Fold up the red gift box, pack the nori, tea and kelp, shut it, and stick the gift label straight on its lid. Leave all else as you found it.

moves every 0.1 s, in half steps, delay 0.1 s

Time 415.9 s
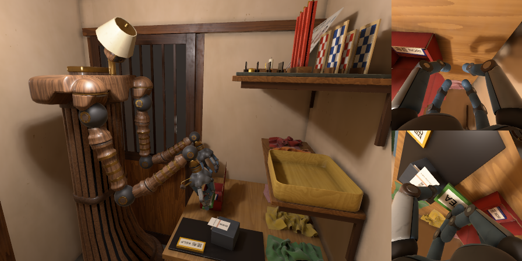C515 R523662505537593491522500597126t500438680i475500614m501584679r511500659e411653497 L539667602550584479457545578045t500532679i533500679m500468679r468500679e412658619

R519510605
R516510605
R515506603
R513506600501498502500
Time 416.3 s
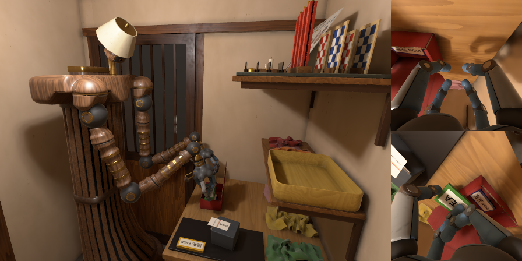C515 R528664528536593491523501597126t500438680i475500614m501584679r511500659e417651502 L539667602550584479457545578045t500532679i533500679m500468679r468500679e412658619

R513506597502498503500
R514512590503500505500e540482532
R516528565506500510500
R517546536506498515500
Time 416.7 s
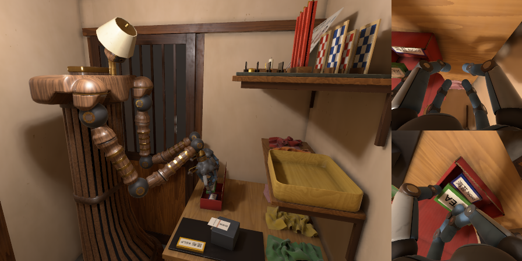C515 R531667549532594492522501597126t500438680i475500614m501584679r511500659e426648508 L539667602550584479457545578045t500532679i533500679m500468679r468500679e412658619

R516556511506498518500
R512558500507500519500
R509552495506500518500
R502544496505500516500
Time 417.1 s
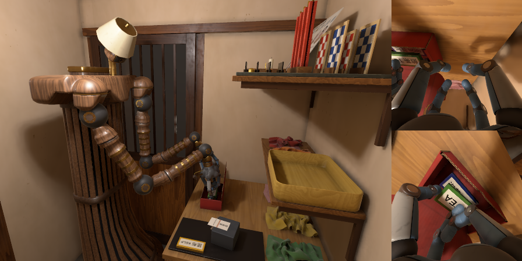C515 R534680552519598495522500597126t500438680i475500614m501584679r511500659e433644510 L539667602550584479457545578045t500532679i533500679m500468679r468500679e412658619

R501532497503500510500
R499522498503500505500
R498516497502500503500
R498510497502500503500
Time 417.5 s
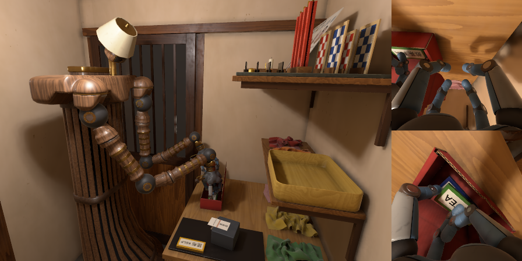C515 R535686552512599497522500597126t500438680i475500614m501584679r511500659e435643510 L539667602550584479457545578045t500532679i533500679m500468679r468500679e412658619

R499506498
hold
R497500499
hold
Rt500492500m500505499
Rt500490500m500506499
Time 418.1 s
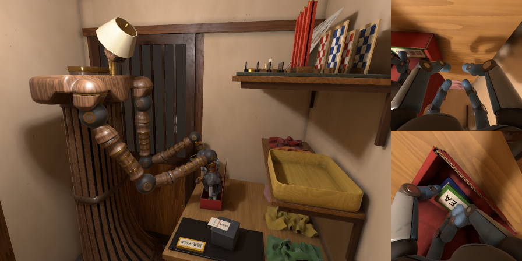C515 R535688552510599498522500597126t500438680i475500614m500584679r511500659e436642510 L539667602550584479457545578045t500532679i533500679m500468679r468500679e412658619

Rm500506499
Rt500490500m500503500
Rt500490500
Rt500491500m500502500
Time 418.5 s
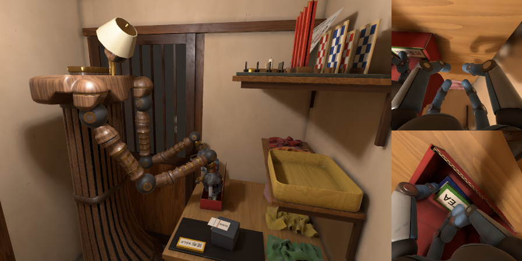C515 R535688552510599498522500597138t500430680i475500614m500587678r511500659e436642510 L539667602550584479457545578045t500532679i533500679m500468679r468500679e412658619

hold
Rt500496499m500505499
Rt500498499m500506499
Rt500500499
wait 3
R497488499498500497500
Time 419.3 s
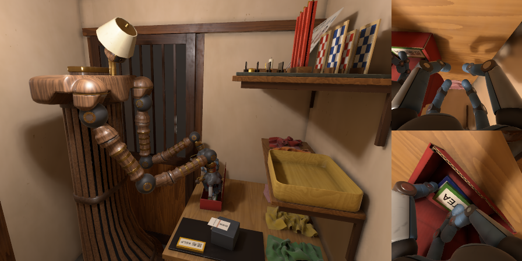C515 R535688552510599498522500597139t500427679i475500614m500586679r511500659e436642510 L539667602550584479457545578045t500532679i533500679m500468679r468500679e412658619

R495474499499500494500
R491460501498500489500t500501501m500503500
R489450502497500488500m500502500
R487442501497500483500
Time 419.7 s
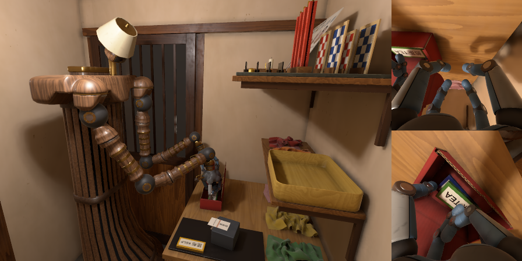C515 R534683552515599497522500597144t500426679i475500614m500590678r511500659e434643510 L539667602550584479457545578045t500532679i533500679m500468679r468500679e412658619

R485438502496500481500t500502499m500501500
R488460500497500488500t500502499
R495486499m500501500
Rt500501500m500501500
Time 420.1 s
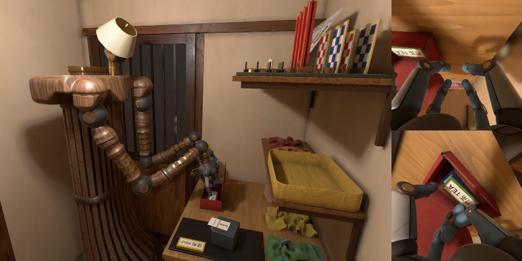C515 R532672552526596495522500598142t500429679i475500614m500591678r511500659e430645510 L538666602550584479457545578045t500532679i533500679m500468679r468500679e412658619

R499498498500500500500
R490480492499500494500m500501500
R479456480496500486500
R476456456495500484500m500501500
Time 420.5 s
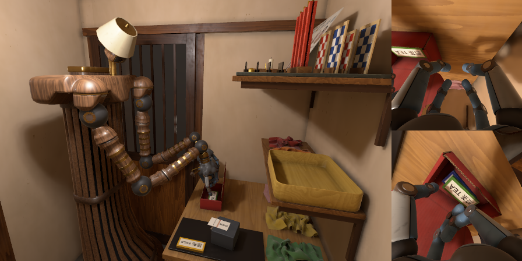C515 R532671552527596494522500598142t500430679i475500614m500591678r511500659e429646510 L539667602550584479457545578045t500532679i533500679m500468679r468500679e412658619

R480478431497500490500m500501500
R483492417500500496500
R486496418m499501500
R488496437499500498500
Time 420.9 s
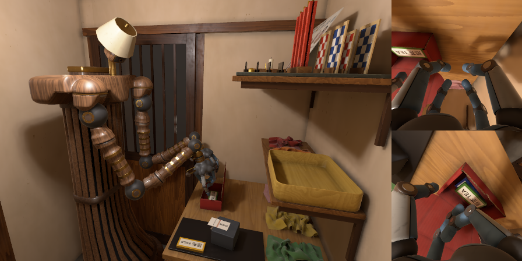C515 R528664539535593493522499598143t500430679i475500614m501592679r511500659e421650505 L538667602550584479457545578045t500532679i533500679m500468679r468500679e412658619

R490498459m500501500
R492496479m500501500
R495498491m500501500
Rm500501500
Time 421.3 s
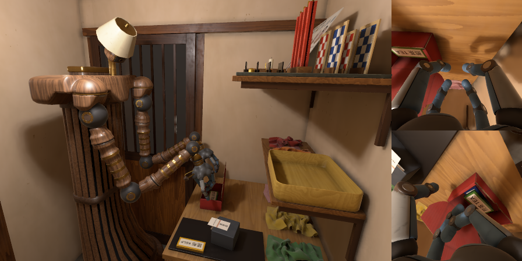C515 R526664529536593493522499598143t500430679i475500614m500593679r511500659e417652503 L539667602550584479457545578045t500532679i533500679m500468679r468500679e412658619

Rm500501500
Rt500505500i500500503m500496500r498500502
R499498498499500498500t500508500i501500505m500494501r496500504
Rt500508500m500494501r498500501
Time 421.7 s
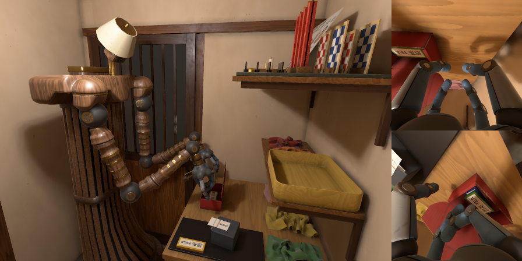C515 R526664529536593492522500598144t500430679i475500614m500594679r511500659e417652503 L539667602550584479457545578045t500532679i533500679m500468679r468500679e412658619

Rt500506500i502500505m500494501r498500501
Ri502500505m500494501r498500501
Ri502500505m500494501r498500501
Ri502500505m500494501r498500501
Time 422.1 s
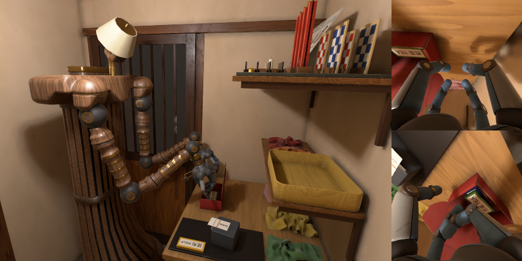C515 R526664529537593492522500598128t500439679i476500619m500586680r507500661e417652503 L539667602550584479457545578045t500532679i533500679m500468679r468500679e412658619

Ri502500505m500494501r498500501
Ri502500505m500494501r498500501
Ri502500505m500494501r498500501
Ri502500505m500494500r498500501
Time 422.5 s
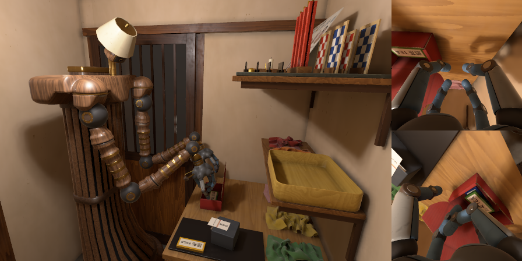C515 R526664529537593492522500598119t500440679i478500624m500579681r504500664e417652503 L539667602550584479457545578045t500532679i533500679m500468679r468500679e412658619

Ri502500505m500494500r498500501
Ri502500505m500494500r498500501
Ri502500505m500494500r498500501
Ri502500505m500494500r498500501
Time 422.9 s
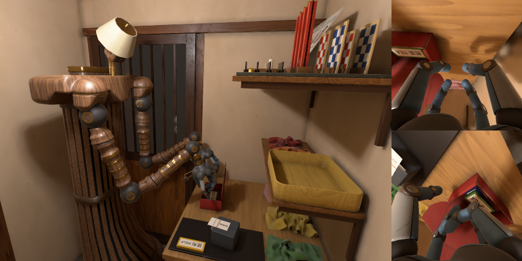C515 R526664529537593492522500598112t500440679i480500629m500572681r501500665e417652503 L539667602550584479457545578045t500532679i533500679m500468679r468500679e412658619

Ri502500505m500495500r498500501
R496500498i503500505m500496500r498500501
Ri503500504m500497499r498500500
Ri503500504r498500500
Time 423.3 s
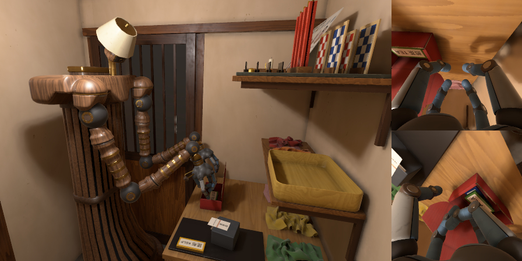C515 R526664529537593492522500598106t500440679i482500634m500566681r498500667e416652503 L539667602550584479457545578045t500532679i533500679m500468679r468500679e412658619

R497498499i503500504m500498499r498500500
Ri503500504m500498499r498500500
Ri503500504m500498499r498500500
Ri503500504m500498499r497500500
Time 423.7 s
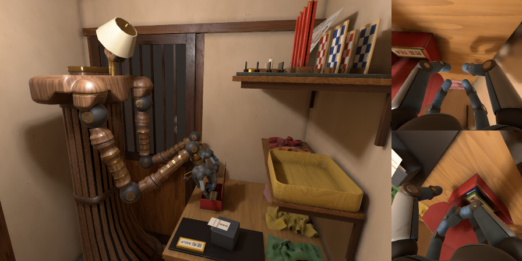C515 R526664529537593492522500598103t500440679i486500638m500563680r496500667e416652503 L539667602550584479457545578045t500532679i533500679m500468679r468500679e412658619

Ri503500504m500498499r497500501e500494500 Le498492501
Ri503500505r496500502e496488500 L497500499e496486500
Ri503500504r496500502e493484500 L497500499e493482500
Ri503500504r496500502e493484500 Le492480502
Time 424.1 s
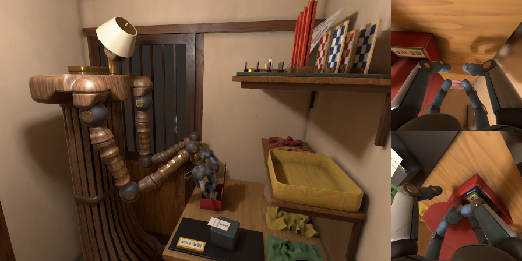C515 R526664529537593492522500598101t500440679i489500643m500560679r493500667e416651503 L539666602550584479457545579045t500532679i533500679m500468679r468500679e412657619

Ri503500504r496500502e491480501 Le490476503
R497500499i503500504r496500502e488476500 Le489472502
Ri504500504r496500502e486472499 Le488468503
Ri504500504r496500501e486470499 Le486466504
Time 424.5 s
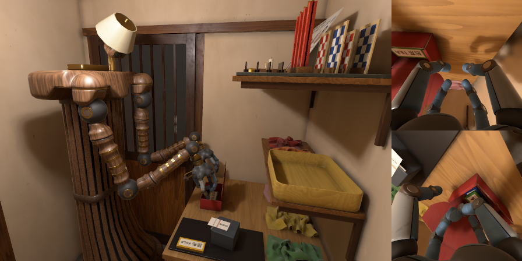C515 R526664529536593492522500598100t500440679i492500648m500560679r488500669e413646503 L539667602550584479457545579045t500532679i533500679m500468679r468500679e409652619

Ri504500504r497500501e486468499 Le485464502
R499500498i504500504r496500501e487466501 L497500499e487460501
Ri504500504r496500502e487464501 Le488458503
Ri504500504r496500502e486464499 Le488458503
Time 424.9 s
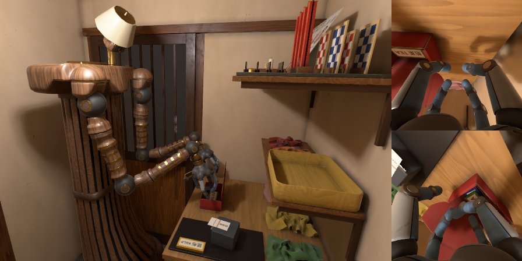C515 R526664529537593492522500598100t500440679i497500653m500560679r484500671e410639503 L539667602550584479457545579045t500532679i533500679m500468679r468500679e406644620

Ri504500504r496500502e486464499 Le488458503
Ri504500504r496500501e487462501 Le489458502
Ri504500504e488462500 Le491458501
Ri504500504r497500501e488462500 Le492458502
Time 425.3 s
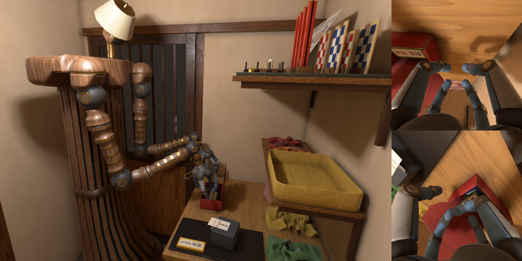C515 R526664529536593492522500598100t500440679i502500658m500560679r479500673e407631503 L539667602550584479457545578045t500532679i533500679m500468679r468500679e403634621

Ri504500504r496500501e489462502 Le494458501
Ri504500504r496500501e491462501 Le494458501
Ri505500503r496500501e493462500 Le494458501
Ri505500503r496500501e493460500 Le496458500
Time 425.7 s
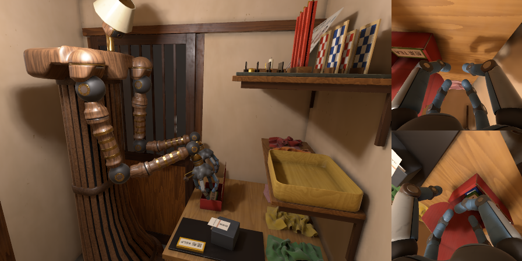C515 R526664529536593492522500598100t500440679i507500662m500560679r475500674e404623503 L539667602550584479457545579045t500532679i533500679m500468679r468500679e401625621

Ri505500503r496500501e493460500 L497496499e497458499
Ri505500503r496500501e495460499 Le498458501
Ri505500503r496500501e496460500 Le498460501
R496498498i505500503r496500501e498466501 Le500466500
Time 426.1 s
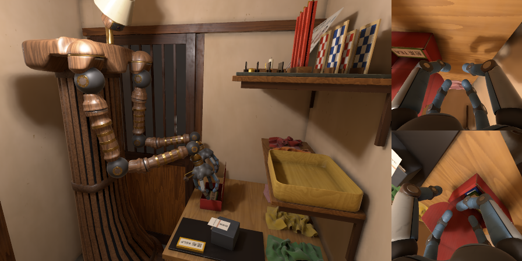C515 R526664529537593492522500598100t500440679i512500666m500560679r470500675e402614503 L539667602550584479457545578045t500532679i533500679m500468679r468500679e399616621

R497496499i505500503r496500501e498474501 Le502474499
R497496499i505500503r496500501e500480500 L497496499e502480499
Ri505500503r496500501e502482499 Le503484501
Ri505500503r496500501
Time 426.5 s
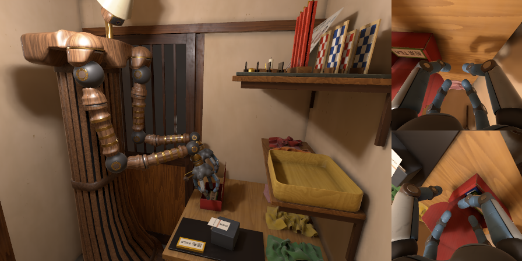C515 R526664529537593492522500598100t500440679i517500669m500560679r466500676e401608503 L539667602550584479457545579045t500532679i533500679m500468679r468500679e399609621

Ri505500503r496500501e503490501 Le502492499
Ri505500503r496500501
Ri505500503
Ri505500502r497500500
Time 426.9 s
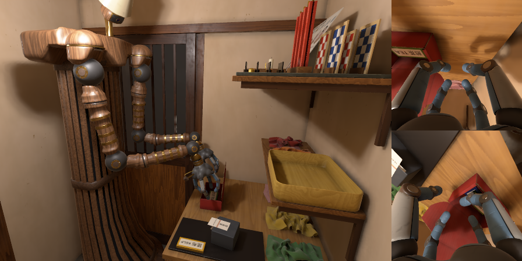C515 R526664529537593492522500598100t500440679i524500673m500560679r461500678e401606503 L539667602550584479457545578045t500532679i533500679m500468679r468500679e399607621

Ri504500501r497500500
Ri504500501r497500500
Rt500504500i509500502m500495500r491500501
R497498495501504502500t500502500i529500504m500498500r484500501 L498496492501500502500
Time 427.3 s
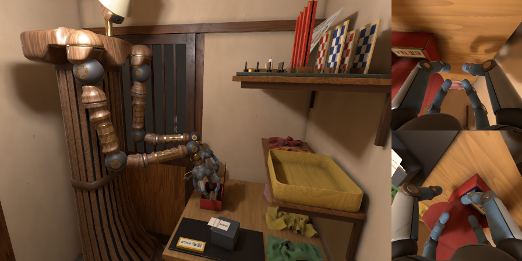C515 R526664529537593492522500598100t500440679i529500675m500560679r458500678e401606503 L539667602550584479457545578045t500532679i533500679m500468679r468500679e399607621

R496498489503508501500 L495494480503500505500
R496496477505516501500 L494492459508500509500
R493496465508524505500 L493492434514500515500
R493496457510530508500 L491494419516500519500
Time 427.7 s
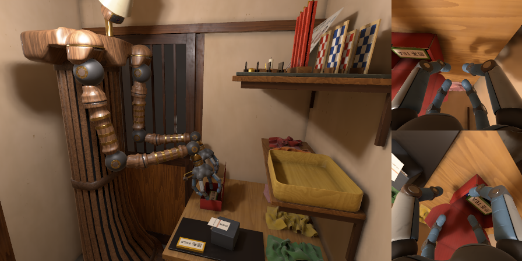C515 R526664526535593491528498596096t500442679i556500679m500558679r443500679e401606503 L538666598547586481456541580045t500532679i533500679m500468679r468500679e401608621

R493496453511534507500 L494502413517498520500
R492496451511534507500 L503524431513498518500
R490498452512534509500 L514548461
R490496452512536509500 L518558487501502502500
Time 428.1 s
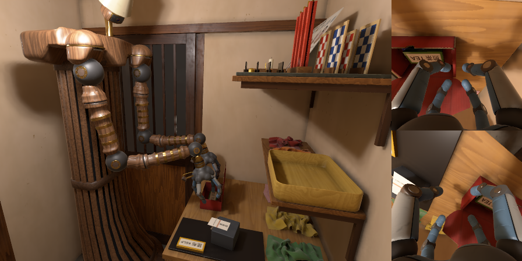C515 R524663516528596491551493586096t500442679i558500679m500558679r442500679e403606502 L537668581535594492450525583045t500532679i533500679m500468679r468500679e413608617

R491496454510534508500 L516552495500502500500
R491496454510534508500 L513544499
R490496452511534507500 L512540497
R485496439510532508500 L510534497
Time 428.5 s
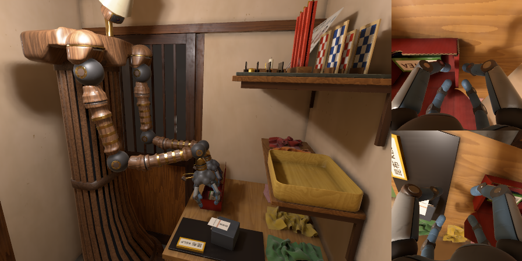C515 R523663507521598493570490571096t500442679i558500679m500558679r442500679e405605500 L541679579533594493450524583045t500532679i533500679m500468679r468500679e418608615

R473496423509528511500 L508526498
R459496412509520511500 L504516500
R451498406506510510500
R446500406502504511500 Li501499501
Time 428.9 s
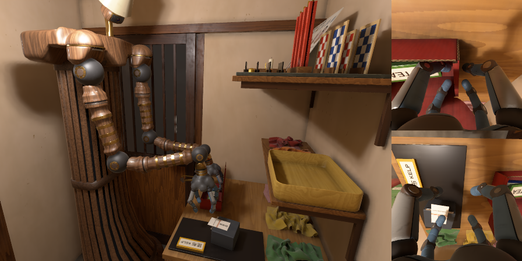C515 R517663490512599498586491551096t500442679i558500679m500558679r442500679e405605497 L544686579533594492450524583045t500532679i532501678m500468679r468500679e421608614

R444498405501502509500 Li502499501
R442500407501500509500
R445500407502500511500 Li503499501
R455518424501500509500
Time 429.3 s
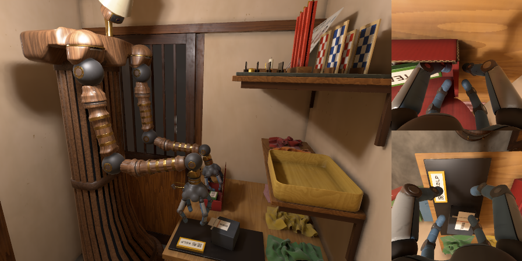C515 R505663470505600500587496549096t500442679i558500679m500558679r442500679e400606495 L544687579533594492450524583045t500532679i531500678m500468679r468500679e421608614

R470548450499500505500 Li503499502
R483558475498500504500
R492546491 Li504499502
R497526499
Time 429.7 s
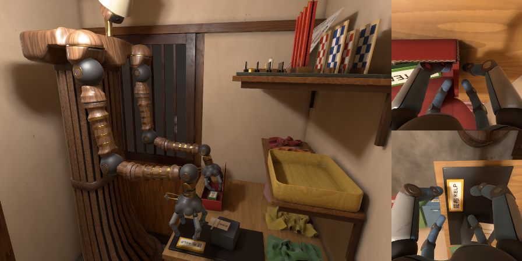C515 R498670458500600501587499549096t500442679i558500679m500558679r442500679e399606493 L544686579533594492450524583045t500532679i532500679m500468679r468500679e421608614

hold
R499500503500500500500
Li504499500
hold
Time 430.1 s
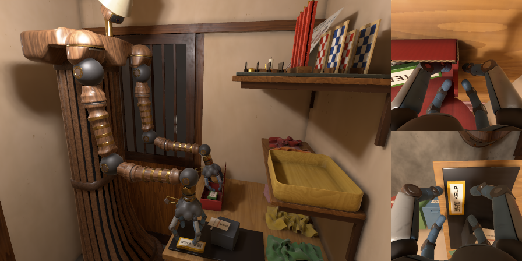C515 R497675457500600500587500549096t500442679i558500679m500558679r442500679e399606493 L544686579533594492451524583045t500532679i532500679m500468679r468500679e421608614

hold
hold
hold
R499498503
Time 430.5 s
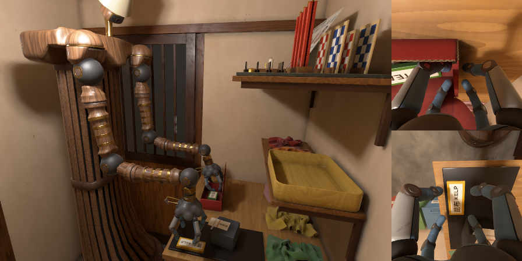C515 R497675457500600500587500549096t500442679i558500679m500558679r442500679e399606493 L544686579533594492450524583045t500532679i532500678m500468679r468500679e421608614

Li504499502
hold
hold
hold
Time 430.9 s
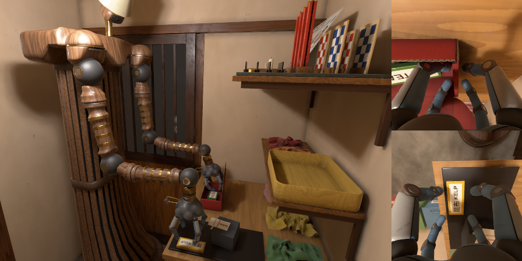C515 R498675458500600500587500549096t500442679i558500679m500558679r442500679e399606493 L544686579533594492450524583045t500532679i533500679m500468679r468500679e421608614

Lt500494500i496500500m500505500r505500500
Li495500500
Lt500494500i495500500m500505500r505500500
Lt500494500i495500500m500505500r505500500
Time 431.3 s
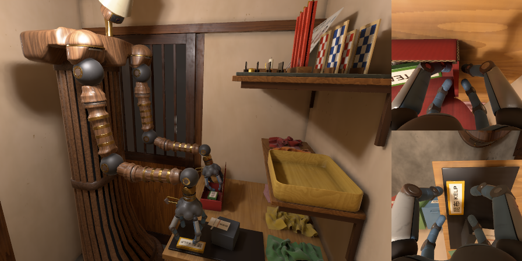C515 R498675458500600500587500549096t500442679i558500679m500558679r442500679e399606493 L544687579533594492450524583037t500528679i530500679m500471679r471500679e421608614

Lt500494500i495500500m500505500r505500500
Lt500494500i495500500m500505500r505500500
Lt500494500i494500500m500505500r506500500
Lt500494500i494500500m500505500r506500500
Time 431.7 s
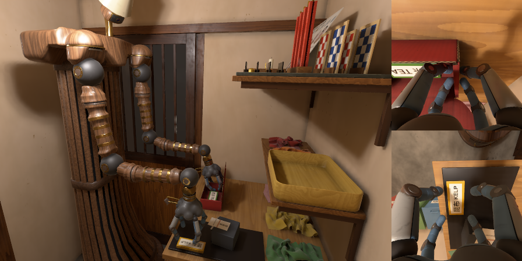C515 R498675458500600500587500549096t500442679i558500679m500558679r442500679e399606493 L544687579533594493450524583026t500522679i525500679m500476679r476500679e421608614

Lt500494500i494500500m500506500r506500500
Lt500500499i499500499m500506499r506500499
Lm500501499r506500499
Lt500493496i491500496m500508496r507500496
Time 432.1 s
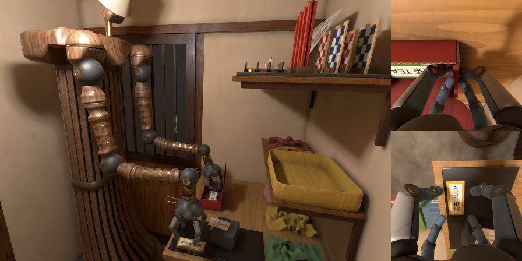C515 R497675458500600500587500549096t500442679i558500679m500558679r442500679e399606493 L544687579533594493450524583017t500517680i520500680m500480680r482500680e421608614

Lt500483492i479500489m499519489r517499489
Lt500476487i468501481m499530481r528499481
Lt500476486i467502478m498533478r529499480
Lt500478486i468504478
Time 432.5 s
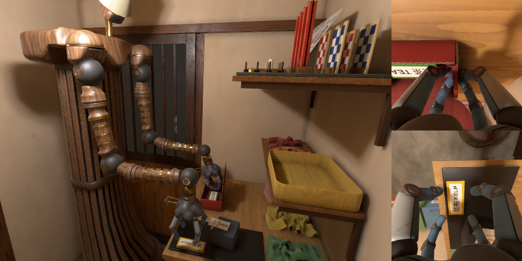C515 R498675458500600500587500549096t500442679i558500679m500558679r442500679e399606493 L544687579533594493450524583011t500514678i517498678m502482679r486501677e421608614

Li469505478m496532478r525498482
Li469506478r525497482
Lm495531478
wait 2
Li469507479r525496483
hold
L499496503t501479487i469508479r525495483
hold
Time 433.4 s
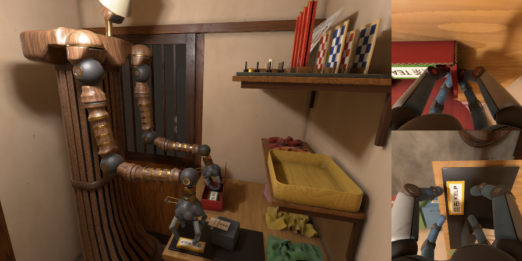C515 R498675458500600500587500549096t500442679i558500679m500558679r442500679e399606493 L544687579533594493451524584009t500512678i516497678m503484678r488501676e421608614

L498498501t501479486i469509478m494532477
Rt500498500i502500500m500502500r498500500
R497508499t500496500i504500500m500504500r496500500 Lt501479486r524494483
R497520499 Lt501479486i468510478
R496534500 Lt501479486m493532477r524493483
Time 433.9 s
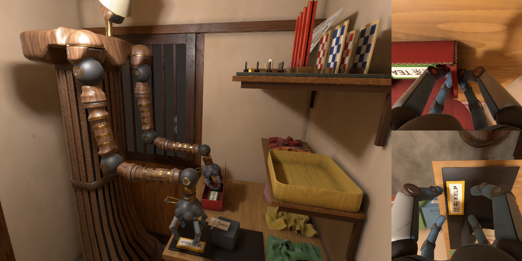C515 R498676458500600500587500549099t500440679i559500679m500559679r441500679e399606493 L544687579533594493450524583008t500512678i516497678m503484678r488501676e421608614

R497544502499502498500 Lt501479486
R497542502 Lt502479486i468511478
R498534501 Lt502479486
R498526501 Lt502479486r524492483
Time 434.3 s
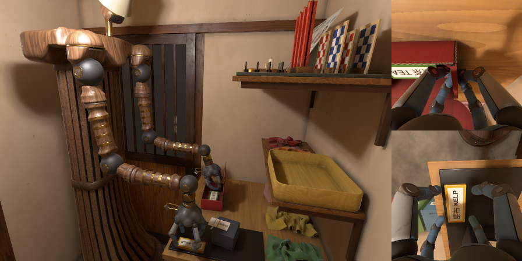C515 R497684458500600500587500549103t500438679i561500679m500561679r439500679e399606493 L544687579533594493450524583009t500512678i516497678m503484678r488501676e421608614

R497522499 Lt502479486i468512477
R497512499 Lt502479486
R498502501 Lt502479486m492532477r524491483
Lt502479486i468513477
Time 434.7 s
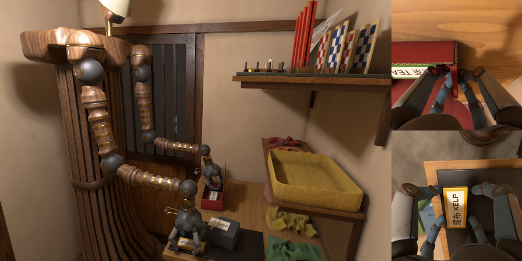C515 R497689457500600500587500549103t500438679i561500679m500561679r439500679e400606493 L544687579533594493450524583009t500512678i516497678m503484678r488501676e421608614

Lt502479486
Rt500503500i498500500m500498500r502500500 Lt502481487i471514479m492530479r521490485
Rt500505500i495500500m500495500r505500500 Lt502484490i476514484m491525484r516490490
Rt500505500 Lt502487492i479514487m491521486r513489492
Rt500506500m500495500r505500500 Lt502488493i482512489m491519488r511490494
Rt500506500i495500500m500495500r505500500 Lt502489494i483511490m491517489r509491494
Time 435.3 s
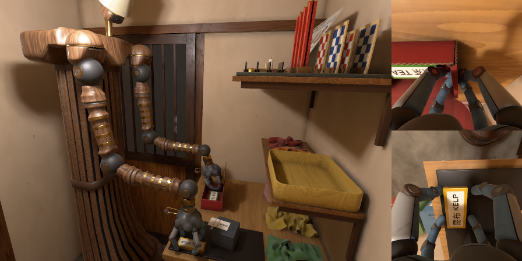C515 R497689458500600500587500549095t500443679i560500679m500557679r442500679e400606493 L544687579533594493450524583009t500513678i516498678m502484678r487501677e421608614

Rt500506500i495500500m500495500r505500500 Lt502490495i485511491m491516490r508492495
Rt500506500m500495500r505500500 Lt502491495i486510492m491515491
Rt500506500i494500500m500495500r505500500 Lt502491495r507492496
Rt500506500m500495500r505500500 Lt502491495i487510493m491514492
